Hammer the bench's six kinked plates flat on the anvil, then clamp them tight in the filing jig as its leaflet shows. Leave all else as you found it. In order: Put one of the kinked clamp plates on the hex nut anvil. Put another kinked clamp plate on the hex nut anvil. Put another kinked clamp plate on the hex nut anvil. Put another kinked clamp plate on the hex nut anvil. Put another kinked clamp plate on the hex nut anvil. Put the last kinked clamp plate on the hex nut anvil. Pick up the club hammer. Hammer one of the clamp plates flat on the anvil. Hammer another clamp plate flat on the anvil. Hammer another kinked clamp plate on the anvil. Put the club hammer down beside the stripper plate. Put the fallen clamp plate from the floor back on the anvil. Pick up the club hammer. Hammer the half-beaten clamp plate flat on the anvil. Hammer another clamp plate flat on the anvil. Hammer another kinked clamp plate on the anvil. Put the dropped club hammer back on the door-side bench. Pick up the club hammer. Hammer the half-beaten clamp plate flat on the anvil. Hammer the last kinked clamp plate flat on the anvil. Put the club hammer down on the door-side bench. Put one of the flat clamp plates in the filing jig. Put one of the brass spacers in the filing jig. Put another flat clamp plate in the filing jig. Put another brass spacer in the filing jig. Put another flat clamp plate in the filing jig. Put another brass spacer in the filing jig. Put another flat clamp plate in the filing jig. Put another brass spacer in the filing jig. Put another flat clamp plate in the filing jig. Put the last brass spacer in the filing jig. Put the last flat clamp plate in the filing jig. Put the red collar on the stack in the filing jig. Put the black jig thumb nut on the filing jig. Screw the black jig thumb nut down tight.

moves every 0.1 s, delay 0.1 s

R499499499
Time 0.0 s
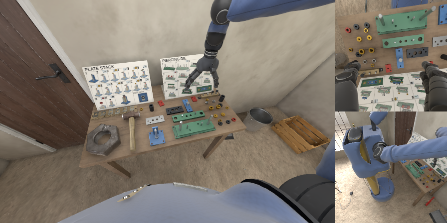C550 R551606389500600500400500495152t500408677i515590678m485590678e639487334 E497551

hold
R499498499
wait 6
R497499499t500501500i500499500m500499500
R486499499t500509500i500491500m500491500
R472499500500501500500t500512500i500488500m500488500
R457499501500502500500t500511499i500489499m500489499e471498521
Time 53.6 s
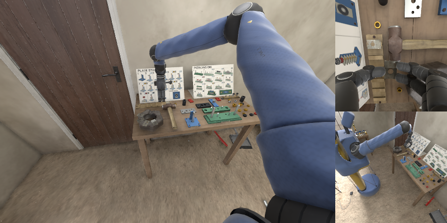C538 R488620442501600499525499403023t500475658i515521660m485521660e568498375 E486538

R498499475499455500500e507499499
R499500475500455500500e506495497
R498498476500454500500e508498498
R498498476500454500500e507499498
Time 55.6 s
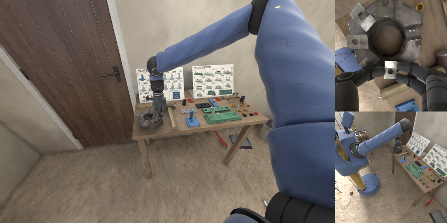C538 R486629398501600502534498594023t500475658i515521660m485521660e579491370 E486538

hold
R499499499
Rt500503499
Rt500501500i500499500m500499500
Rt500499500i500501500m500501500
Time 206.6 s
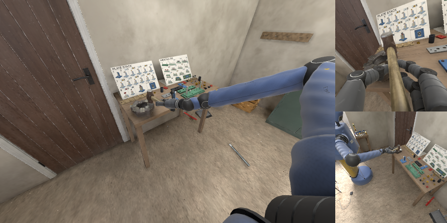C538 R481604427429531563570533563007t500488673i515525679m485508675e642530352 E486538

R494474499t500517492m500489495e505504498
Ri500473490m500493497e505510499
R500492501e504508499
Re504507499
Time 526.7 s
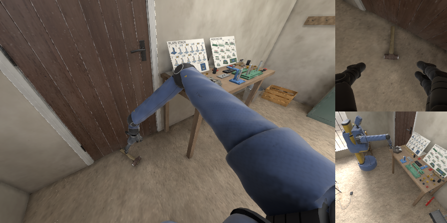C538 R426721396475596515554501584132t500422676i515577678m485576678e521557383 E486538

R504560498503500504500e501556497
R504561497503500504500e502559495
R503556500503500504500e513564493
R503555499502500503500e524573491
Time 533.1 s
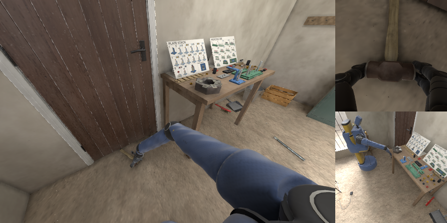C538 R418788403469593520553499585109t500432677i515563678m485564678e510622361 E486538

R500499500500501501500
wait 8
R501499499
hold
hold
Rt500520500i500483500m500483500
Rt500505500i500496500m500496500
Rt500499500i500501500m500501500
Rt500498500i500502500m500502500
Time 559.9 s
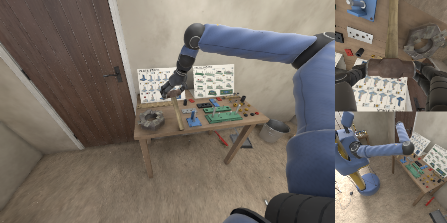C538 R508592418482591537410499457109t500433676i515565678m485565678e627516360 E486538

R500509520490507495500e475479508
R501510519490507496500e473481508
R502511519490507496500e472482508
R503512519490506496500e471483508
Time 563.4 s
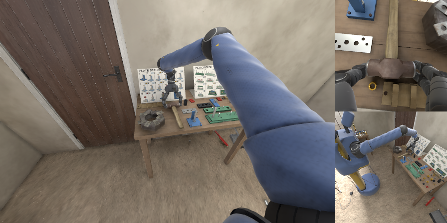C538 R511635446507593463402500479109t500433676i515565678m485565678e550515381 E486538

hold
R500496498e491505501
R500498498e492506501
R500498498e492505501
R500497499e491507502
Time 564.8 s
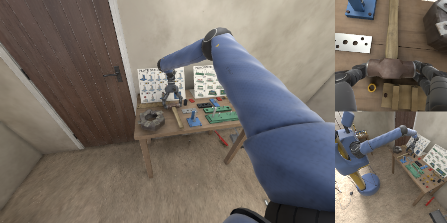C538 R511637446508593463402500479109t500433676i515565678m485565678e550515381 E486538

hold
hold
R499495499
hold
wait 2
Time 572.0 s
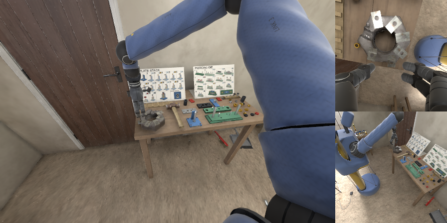C538 R456612389501600499531499405061t500449677i515533661m485533661e551479366 E486538

R498517498t500512484i500495499m500495499
R499509499t500512488i500496500m500496500
R499502499500500500500t500509493m500498500
Rt500507497i500499500
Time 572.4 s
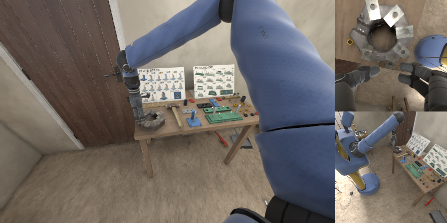C538 R455619388501600499532499405036t500467659i515526660m485526660e550482367 E486538

Rt500500502i500499500
Ri500496498m500496498
Rt500503500i500500499m500499500
R500499499i500501500m500501500
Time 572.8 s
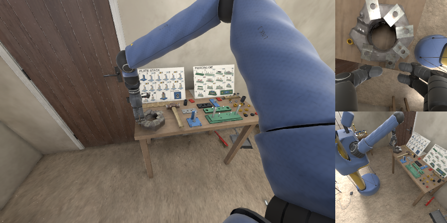C538 R455619388501600499532498405034t500468661i515524659m485525659e550482368 E486538

Rm500502501
R500500499
R500507499
R500515500
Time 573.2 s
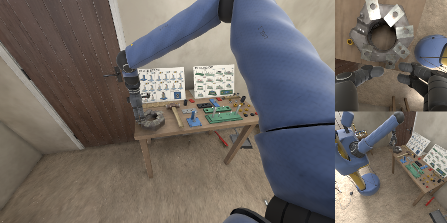C538 R455619388501600499532499405031t500472659i515526660m485526660e550483368 E486538

R501520500
R501520500
R501515500
R501510499e498507503
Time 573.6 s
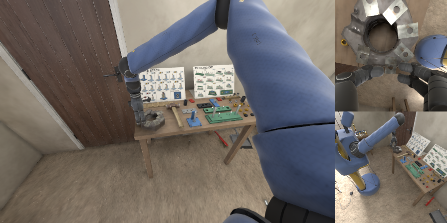C538 R455627389501600498532498405031t500472659i515526660m485526660e549488371 E486538

R500505499e500504502
Re500502501
R499499499
hold
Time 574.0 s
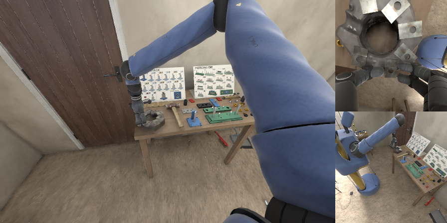C538 R456629389501600499532498405031t500472659i515526660m485526660e549488371 E486538

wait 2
R499500499
R499501499
hold
R500499499
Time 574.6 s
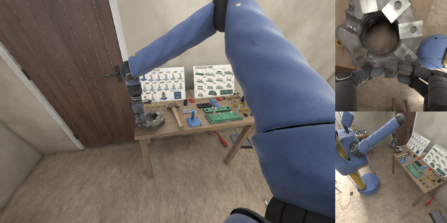C538 R456630389501600499532499405031t500473658i515526660m485526660e549489371 E486538

hold
hold
R499499498
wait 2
Rt500505500i500495500m500495500
R499498499
Rm500495500
Rt500503500i500495500m500495500
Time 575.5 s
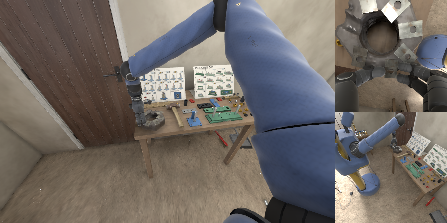C538 R456629389501600499532499405023t500476659i515522660m485522661e549489371 E486538

Rt500499499i500499499m500499499
Rt500501498i500498499m500498498
R500499499t500502498
Rt500504498i500498499m500497499
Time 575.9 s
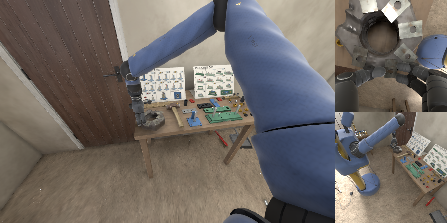C538 R456630389501600499532498405023t500475658i515521660m485521660e549489371 E486538

Rt500504499
hold
hold
hold
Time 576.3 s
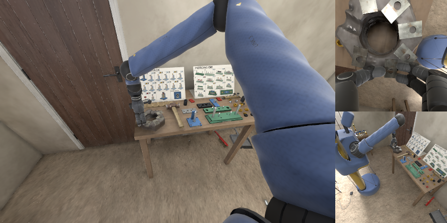C538 R456629389501600499532498405023t500476659i515521660m485521660e549488371 E486538

R500496502500498500500
R500493506500496500500
R501494510500494500500
R502497511500492500500
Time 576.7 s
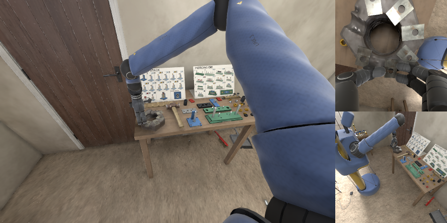C538 R456628392501600498539498408023t500476659i515522660m485521660e549488370 E486538

R502502509500494500500
R500504505
R500503501500499500500
hold
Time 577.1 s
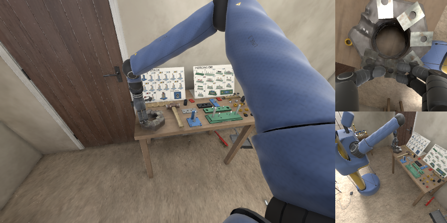C538 R457629394501600498542498409023t500476659i515522660m485521660e549488371 E486538

hold
R499499499
hold
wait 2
R499499499
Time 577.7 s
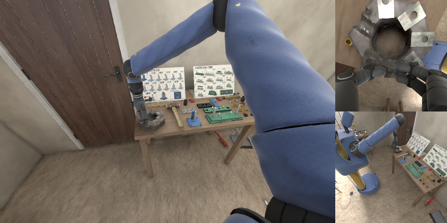C538 R456630395501600498543498410023t500476659i515522660m485521660e549488371 E486538

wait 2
Rt500503498m500498499
Rt500501500i500499500m500499500
Rt500499500i500501500m500501500
Rt500497500i500502500m500502500
Rt500496500i500504500m500504500
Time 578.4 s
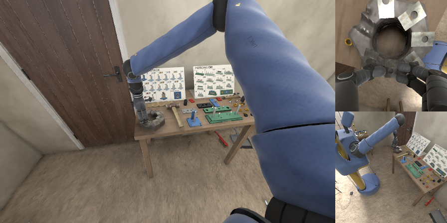C538 R456630395501600498543498410025t500475659i515522660m485522660e549489371 E486538

Rt500497500m500504500
hold
hold
hold
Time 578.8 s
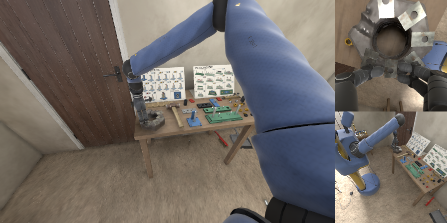C538 R456630395501600498543498410031t500472659i515526660m485526660e549489371 E486538

hold
R499496499
R499482499
R500466499
R500457498e506477487
R500460498e503478487
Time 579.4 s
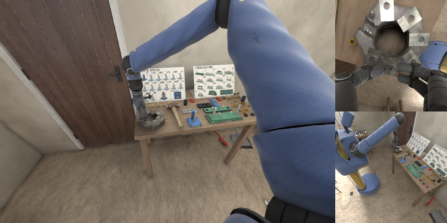C538 R457618394500600498543499410031t500472659i515526660m485526660e551482367 E486538

R499475499
R499490500
hold
R499499499
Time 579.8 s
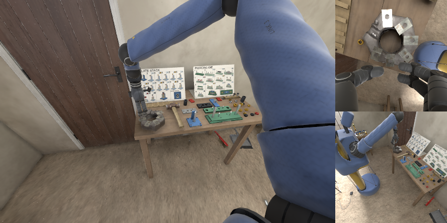C538 R457612395500600498543498410031t500472659i515526660m485526660e552478365 E486538

hold
hold
R499498498
R499498498
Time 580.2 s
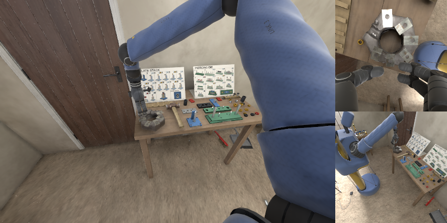C538 R456612394501600498543498410031t500472659i515526660m485526660e552478365 E486538

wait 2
Rt500498503i500503503m500503503
Rt500485513i500516513m500516513
Rt500464519i500540519m500539519
Rt500449515i500550515m500549515
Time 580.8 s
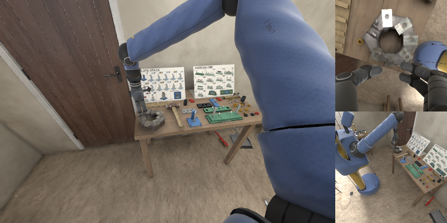C538 R456612394501600498543498410064t500456672i515543674m485543674e552478365 E486538

Rt500454505i500543506m500542506
Rt500472499
Rt500487497i500514497m500515497
Ri500507498
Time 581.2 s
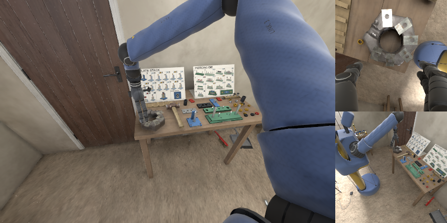C538 R456612394501600498543498410152t500410677i515586679m485586679e552478365 E486538

Rt500498499
R506499504500501501500t500508500i500492500m500492500
R519499512499501502500t500513500i500488500m500488500
R533500522498502505500t500512500i500489500m500488500
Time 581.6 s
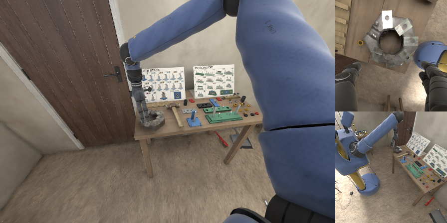C538 R460612397499600498542498409143t500417677i515582679m485582679e556479366 E486538

R543501529498503507500t500509499i500490499m500489499e555513504
R549501533498503509500t500506500i500489500m500489500e562516502
R549500534497503511500t500505500i500489500m500488500e566519500
R550501534497504511500t500506500i500488500m500488500
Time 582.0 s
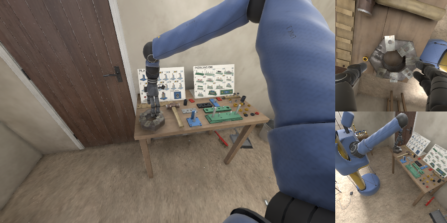C538 R478613410486599494538500408119t500426677i515569678m485568678e581484366 E486538

R550501534497505512500t500507500i500488500m500488500
R550501534496505513500t500508500i500488500m500488500
R550501534496505513500t500508500i500488500m500488500e557529492
R549501534497505513500t500509500i500488500m500488500e554537493
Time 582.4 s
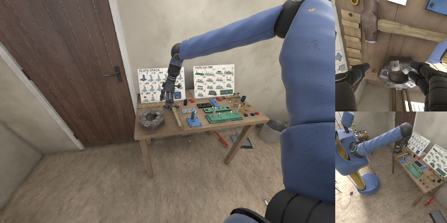C538 R501614426466594490531501405093t500437677i515552678m485552678e606495363 E486538

R549501534497505512500t500509500i500488500m500488500e556552495
R551502533496504512500t500509500i500488500m500488500e548551495
R550502533497504511500t500509500i500495500m500495500
R547501533497504510500t500509500i500495500m500495500
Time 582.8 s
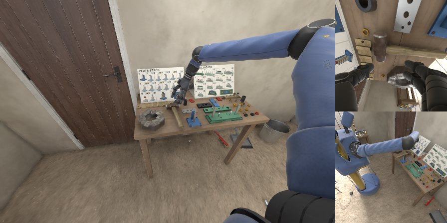C538 R521615440450586488525500403071t500448677i515541678m485541678e626513360 E486538

R545502531498503509500t500511500i500496500
R533508525499503507500t500512500
R516517516499502504500t500506499i500494499m500494499
R499521506t500502500i500499500m500499500
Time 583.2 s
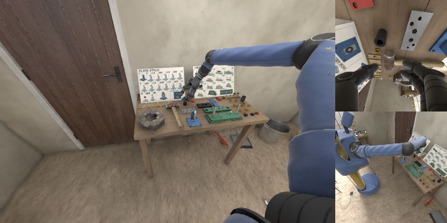C538 R532620450443581487522499402055t500459677i515536678m485536678e630520359 E486538

R491519501t500506499i500496499m500496499
R491511498t500502500i500502500m500502500
R495504497
hold
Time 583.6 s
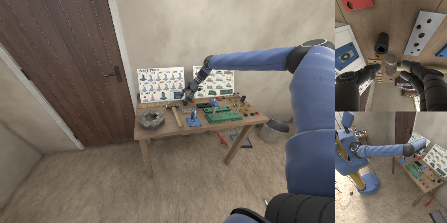C538 R530625450443581487522500402052t500461676i515536678m485536678e629523361 E486538

hold
hold
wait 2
R494506497
R488515496e494508506
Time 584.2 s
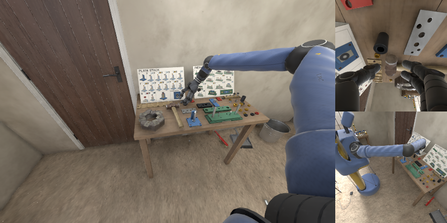C538 R529626450443581487522500402054t500461676i515537678m485537678e629524362 E486538

R485520495
R484518495
R487515495
R491510496501500501500
